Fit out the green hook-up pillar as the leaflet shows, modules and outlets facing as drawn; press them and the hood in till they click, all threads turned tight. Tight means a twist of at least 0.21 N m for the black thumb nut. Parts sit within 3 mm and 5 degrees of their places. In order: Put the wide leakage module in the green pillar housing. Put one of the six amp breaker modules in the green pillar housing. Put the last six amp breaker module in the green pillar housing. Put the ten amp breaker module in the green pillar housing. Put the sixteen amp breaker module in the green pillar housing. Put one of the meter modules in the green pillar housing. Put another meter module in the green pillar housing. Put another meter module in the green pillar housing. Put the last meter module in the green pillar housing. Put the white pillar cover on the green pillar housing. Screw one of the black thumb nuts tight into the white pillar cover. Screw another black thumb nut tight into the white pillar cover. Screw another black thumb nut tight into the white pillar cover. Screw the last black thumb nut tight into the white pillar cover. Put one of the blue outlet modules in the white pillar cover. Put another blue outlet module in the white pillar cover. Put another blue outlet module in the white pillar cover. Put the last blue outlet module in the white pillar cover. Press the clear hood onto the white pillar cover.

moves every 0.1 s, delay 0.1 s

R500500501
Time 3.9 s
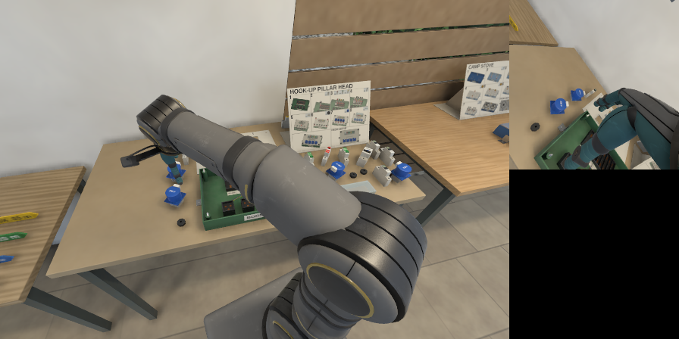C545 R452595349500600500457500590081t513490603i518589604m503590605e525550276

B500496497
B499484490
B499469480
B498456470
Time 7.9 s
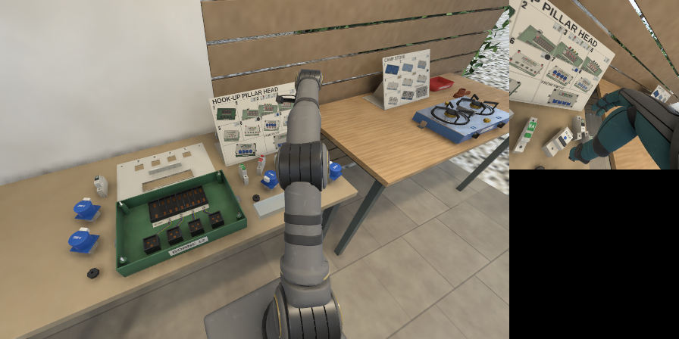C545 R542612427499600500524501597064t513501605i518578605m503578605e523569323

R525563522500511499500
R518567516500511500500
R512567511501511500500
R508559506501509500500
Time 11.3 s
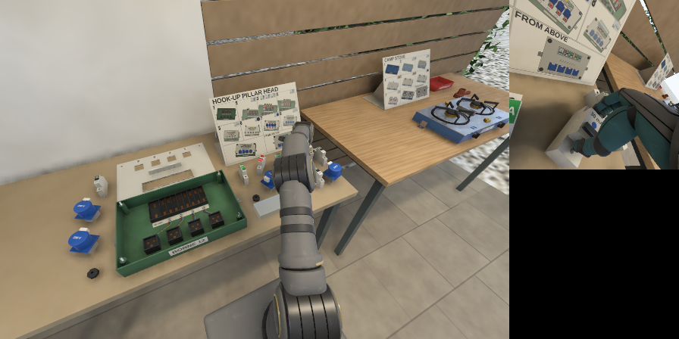C546 R551655434500600499542500591039t513510605i517562606m503562606e523588336

R480443490500495500500
R463453482500492500500
R447469475500490500500
R438481472500489500500
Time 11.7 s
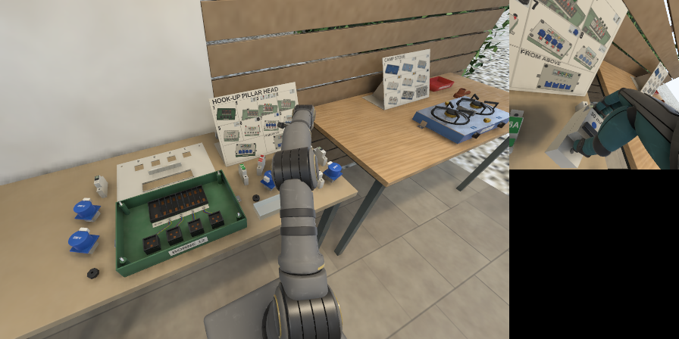C546 R546638432500600500538500592039t513510605i517562606m503562606e521579331

R435490470499488500500
R433495470499488500500t500524495
R433498469499488501500
R433499469499489501500
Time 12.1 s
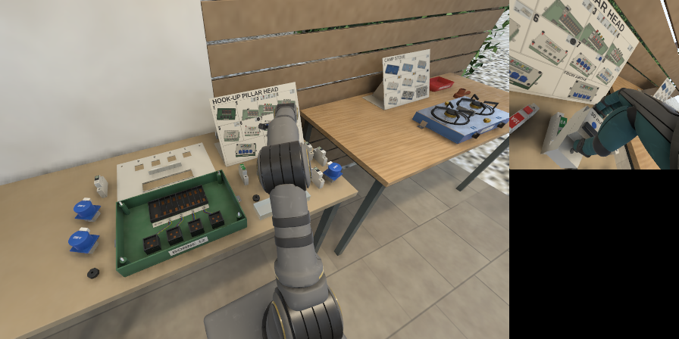C545 R526633423501600500526500596039t513510605i517562606m503562606e514569321

R433499469499489501500
R433499469499489500500
R433499469500488500500
R433499469500488500500
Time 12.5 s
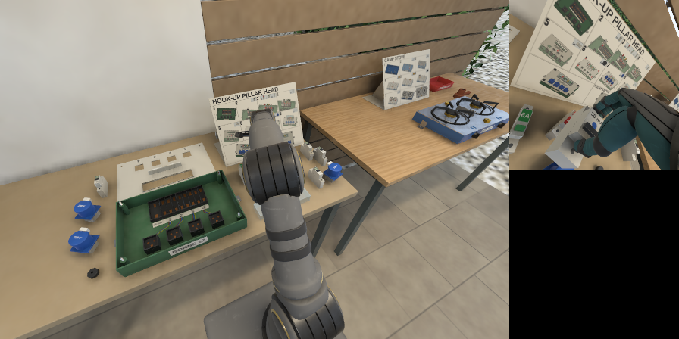C545 R505633413500600500514500599039t512510605i517562606m503562606e508563312

R434499469499488500500
R433499470499489500500e483496481
R433499470499489500500e483498482
R433499470500488500500e483499484
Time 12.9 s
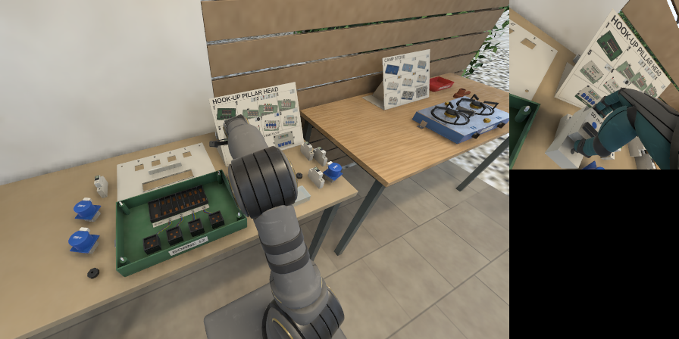C545 R484633403501600500501500600039t512510605i517562606m503562606e504561305

R434499470500488501500
R434499469499488501500
R434500469499489500500
R433499469499489500500
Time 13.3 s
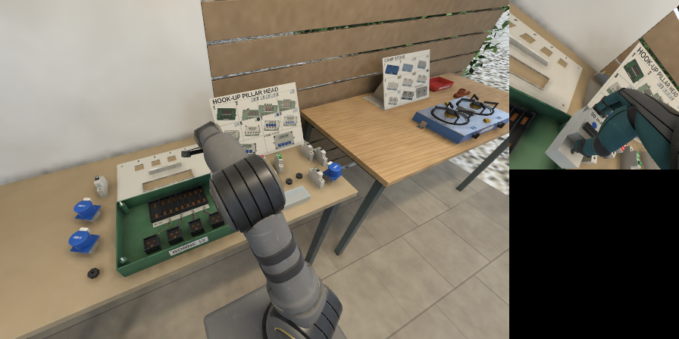C545 R463633394500600500488500599039t512510605i517562606m503562606e498561300

R433499470500489500500
R434499470500488501500
R434500469500488501500
R434499469500488501500
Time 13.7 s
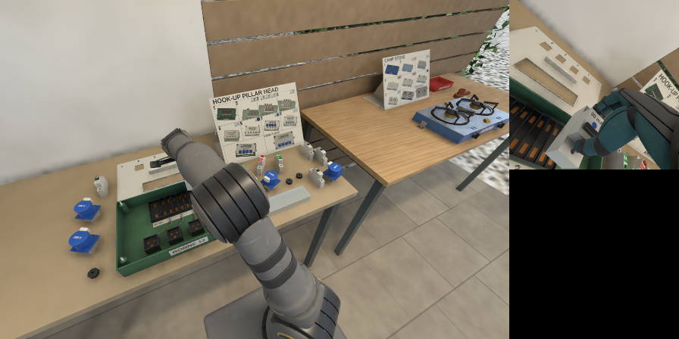C545 R441633384501600499476501597039t512510605i517562606m503562606e493563298

R434499469500488500500
R435499470500489500500
R444499474500490500500
R456500480499492501500
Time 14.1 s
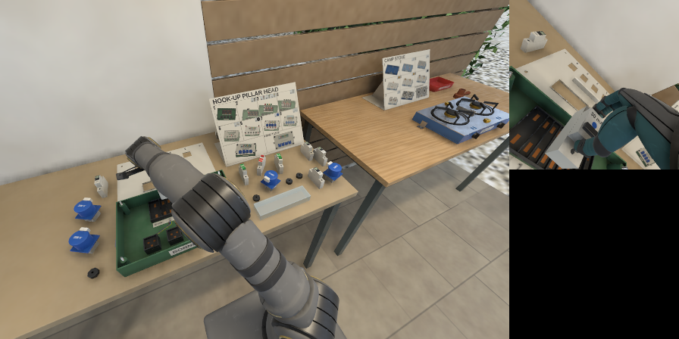C545 R420633374501600499464501593039t512510605i517562606m503562606e486567297

R473499487
R487499494
hold
hold
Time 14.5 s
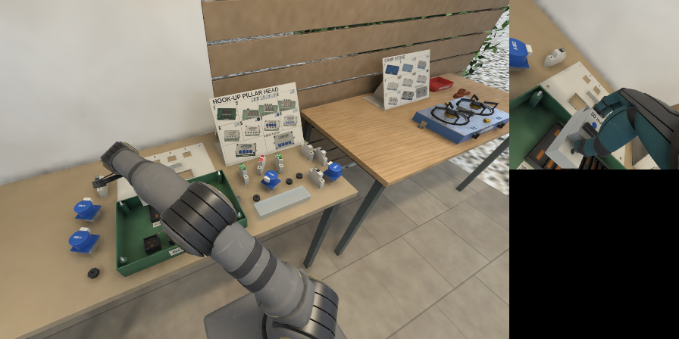C545 R409633368501600499458502591039t512510605i517562606m503562606e482571297

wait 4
R502498501
hold
hold
R501498501
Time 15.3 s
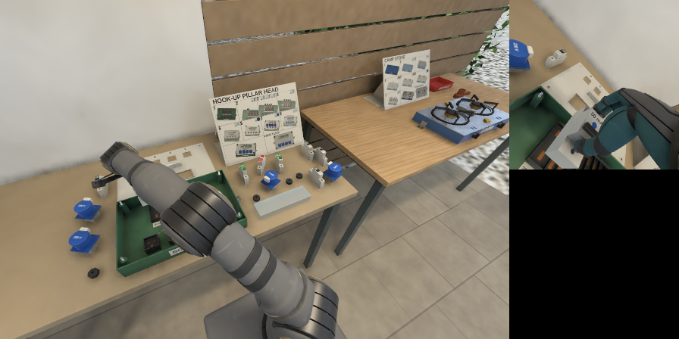C545 R409633368500600499457501590039t512510605i517562606m503562606e481571297

hold
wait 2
R501507500501500499500
R501516499502499498500
R501528498
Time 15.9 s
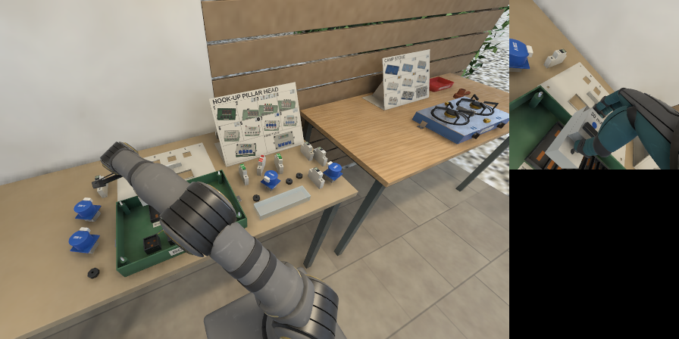C545 R409634369501600499457501590039t512510605i517562606m503562606e481571297

R502535499
R502536500
R502531500
R501523500
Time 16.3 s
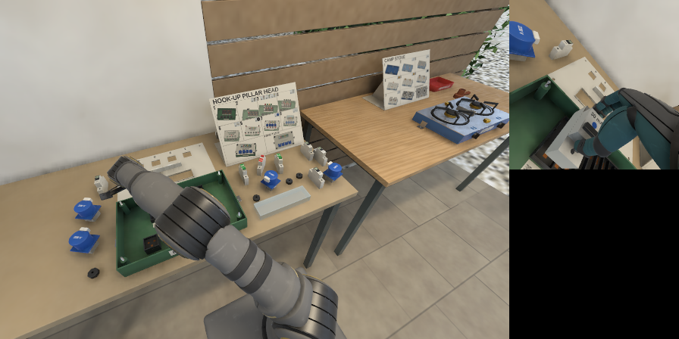C545 R409645368502600500457501590039t512510605i517562606m503562606e479573297

R501516500
R501510501
hold
hold
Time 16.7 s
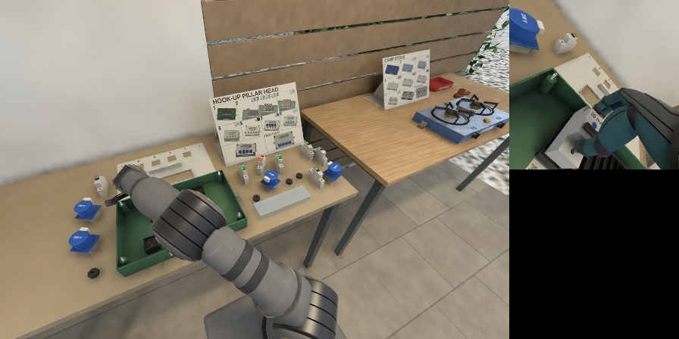C545 R409651368502600500457501590039t512510605i517562606m503562606e477576297

R501499500
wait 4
R501500500
R501502500500500501500
R500504500
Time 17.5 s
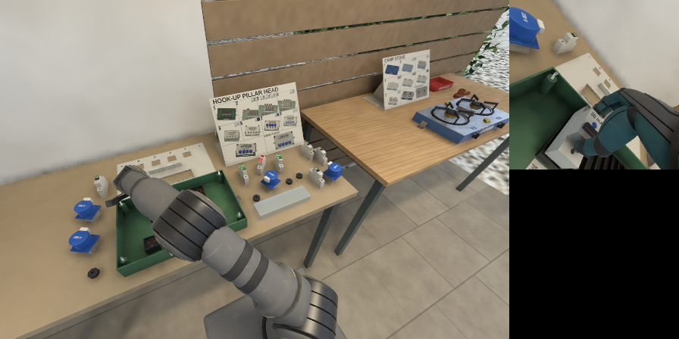C545 R409651368502600500457501590039t512510605i517562606m503562606e477576297

R500506500
R501506500
R501507501
R501507501
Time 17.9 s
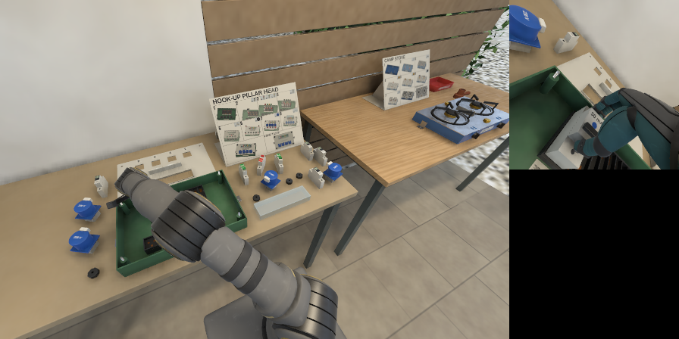C545 R409653368501600501457500590039t512510605i517562606m503562606e477576297

R501508501
R501509501
R501510501
R501511501
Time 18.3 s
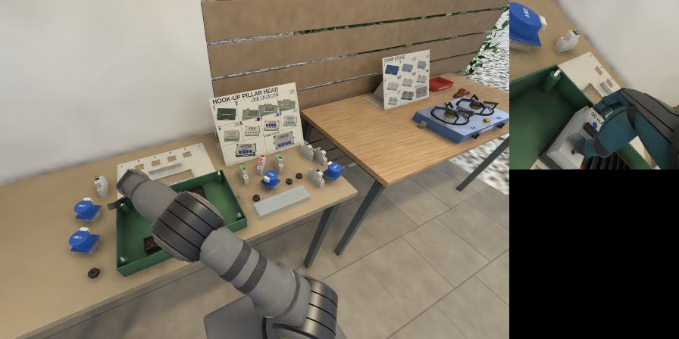C545 R408654368501600501457500590039t512510604i517562606m503562606e476577298

R501513500
R501513500
hold
hold
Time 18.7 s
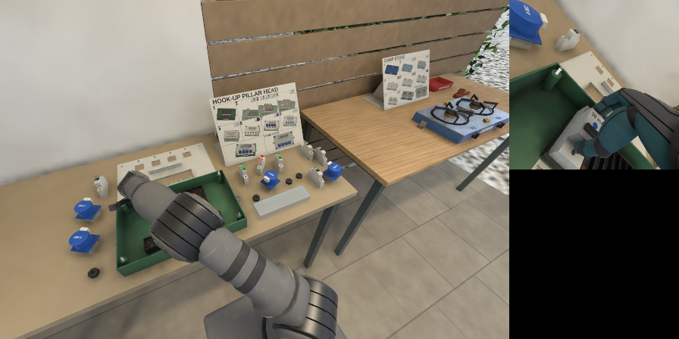C545 R408655369501600501457500590039t512509604i517561605m503561605e475578298

hold
R501505501t503524496
R501501501
R501498501
R501496500
R501496500
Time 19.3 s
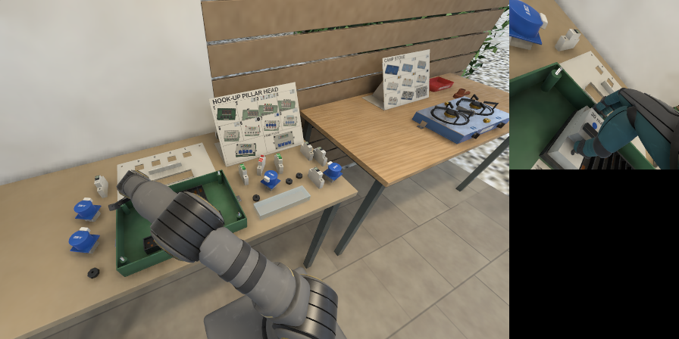C545 R408655368501600500457500590039t512509604i517561605m503561605e476577298

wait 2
R501498501t502519498i500490498m500493498
R501499501t500506499i500496499m500498499
Rt500499500i500501500m500501500
Rt500499500
R501496500t500499500i500502500m500502500
R501491500t500499500i500503500m500503500
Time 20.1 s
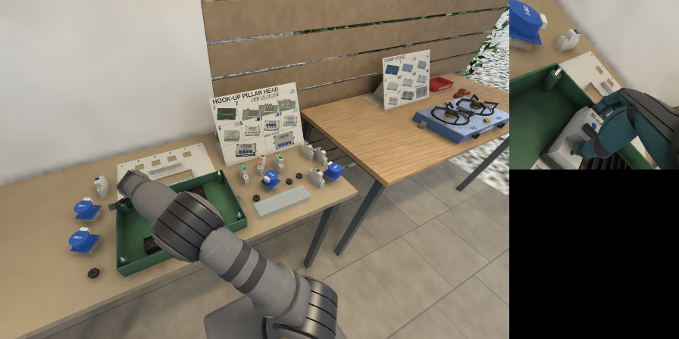C545 R409655368501600501457500590043t512507604i517563606m503563606e476577297

R501481500t500496500i500507500m500507500
R501474500t500492500i500512500m500511500
R501478501t501495500i500510500
R501486501t501499500i500506500
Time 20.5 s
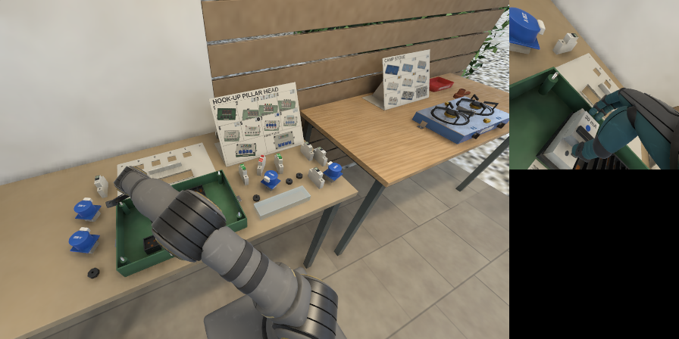C545 R409650368501600501457500590053t512503604i517569606m503569606e477575297

Rt500503500
R501498500
Rt500502500
R501499500
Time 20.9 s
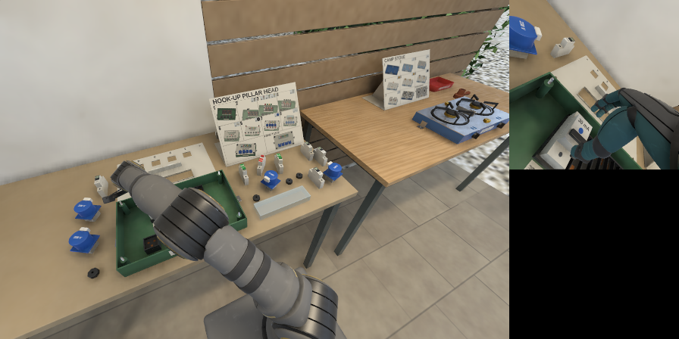C545 R409647368501600500457500590059t513503604i517575606m503575606e478574297

R502498501t500497500i500503500m500503500
R505491503t500497500
R512484506500501500500
R529484514500502500500
R546489523500503500500
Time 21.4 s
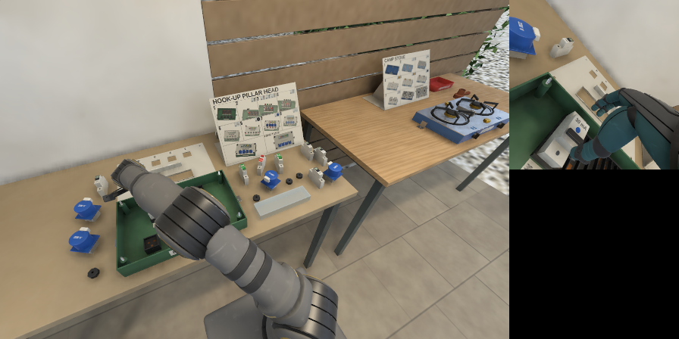C545 R410645369501600500457500590064t512501604i517578606m503577606e479573297

R559495530499503500500
R564498532499504500500
R566499533499504500500
R566500532500504501500
